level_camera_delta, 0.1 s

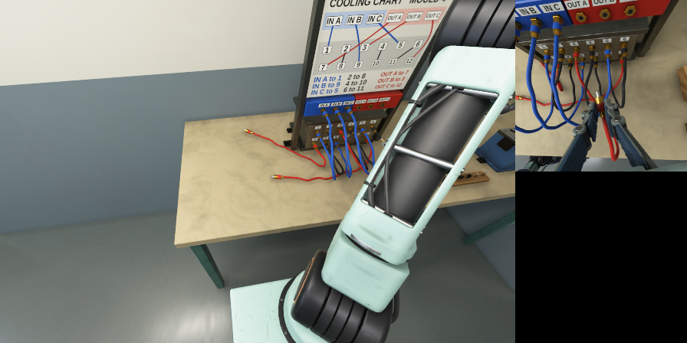R 451 496 537, -16 91 38, 93 1 37, 15. Base. Head -9 50. Camera 690, 0 77 64, 100 0 0

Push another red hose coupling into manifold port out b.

R503478548500514499485 B500500500
